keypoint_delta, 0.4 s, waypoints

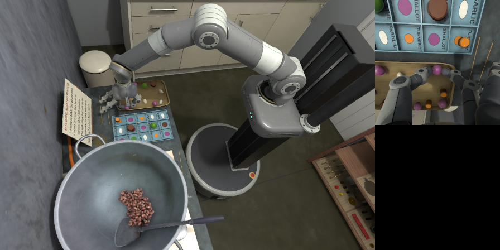R -154 927 611, -1 100 -1, -97 -1 -24, 20, tips 0 -23 176, 30 122 159, 0 20 178, -30 122 159. Base. Camera 950, 16 86 49, 98 -18 0

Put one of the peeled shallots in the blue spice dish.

R500489498486501499515501508t500506498i500488509m500491497r500488509
